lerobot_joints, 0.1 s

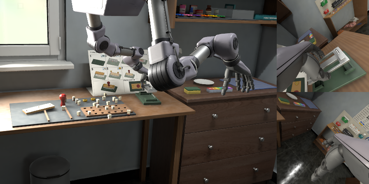R joints -19 28 129 16 -71 18, 384 -348 1072, 0 0 -100, 100 0 0, 96, tips 15 -12 123, 26 105 124, 5 106 125, -16 106 122, -40 102 103. L joints 16 16 62 48 -47 -46, 547 344 881, 7 -9 -99, -91 40 -10, 52, tips 15 -11 125, 23 -78 125, 5 -79 125, -12 -43 56, -28 -40 51. Torso joints 668. Base. Camera -688 -1052 1413, 61 74 -29, 78 -62 6
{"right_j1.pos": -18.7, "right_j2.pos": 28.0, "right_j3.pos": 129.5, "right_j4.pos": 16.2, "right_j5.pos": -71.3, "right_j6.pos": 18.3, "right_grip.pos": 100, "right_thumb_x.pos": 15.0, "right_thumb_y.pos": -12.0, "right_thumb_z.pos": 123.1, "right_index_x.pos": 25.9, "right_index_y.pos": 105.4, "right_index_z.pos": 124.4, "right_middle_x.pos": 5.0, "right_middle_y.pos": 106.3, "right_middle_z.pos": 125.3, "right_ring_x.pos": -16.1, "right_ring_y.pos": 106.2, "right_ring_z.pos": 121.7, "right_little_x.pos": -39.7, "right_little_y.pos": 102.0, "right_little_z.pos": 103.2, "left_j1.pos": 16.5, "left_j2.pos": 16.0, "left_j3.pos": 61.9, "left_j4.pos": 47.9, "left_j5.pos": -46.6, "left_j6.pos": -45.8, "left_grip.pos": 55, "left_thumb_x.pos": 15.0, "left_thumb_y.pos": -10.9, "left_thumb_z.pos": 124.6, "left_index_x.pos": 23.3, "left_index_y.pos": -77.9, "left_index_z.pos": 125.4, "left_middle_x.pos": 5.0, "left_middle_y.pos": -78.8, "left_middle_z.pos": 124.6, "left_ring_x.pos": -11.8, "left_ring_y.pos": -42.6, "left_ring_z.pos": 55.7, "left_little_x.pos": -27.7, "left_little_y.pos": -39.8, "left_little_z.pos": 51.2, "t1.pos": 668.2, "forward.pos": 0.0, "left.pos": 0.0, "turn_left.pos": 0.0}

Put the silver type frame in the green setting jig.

{"right_j1.pos": -18.6, "right_j2.pos": 27.9, "right_j3.pos": 129.4, "right_j4.pos": 16.2, "right_j5.pos": -71.3, "right_j6.pos": 18.3, "right_grip.pos": 100, "right_thumb_x.pos": 15.0, "right_thumb_y.pos": -12.0, "right_thumb_z.pos": 123.1, "right_index_x.pos": 25.9, "right_index_y.pos": 105.4, "right_index_z.pos": 124.4, "right_middle_x.pos": 5.0, "right_middle_y.pos": 106.3, "right_middle_z.pos": 125.3, "right_ring_x.pos": -16.1, "right_ring_y.pos": 106.2, "right_ring_z.pos": 121.8, "right_little_x.pos": -39.7, "right_little_y.pos": 102.0, "right_little_z.pos": 103.2, "left_j1.pos": 18.6, "left_j2.pos": 15.5, "left_j3.pos": 55.3, "left_j4.pos": 50.7, "left_j5.pos": -43.8, "left_j6.pos": -50.8, "left_grip.pos": 39, "left_thumb_x.pos": 18.8, "left_thumb_y.pos": -38.0, "left_thumb_z.pos": 120.6, "left_index_x.pos": 21.4, "left_index_y.pos": -58.9, "left_index_z.pos": 121.4, "left_middle_x.pos": 5.0, "left_middle_y.pos": -71.0, "left_middle_z.pos": 123.0, "left_ring_x.pos": -11.7, "left_ring_y.pos": -43.4, "left_ring_z.pos": 55.8, "left_little_x.pos": -27.6, "left_little_y.pos": -40.6, "left_little_z.pos": 50.5, "t1.pos": 668.3, "forward.pos": 0.1, "left.pos": -0.1, "turn_left.pos": 0.0}
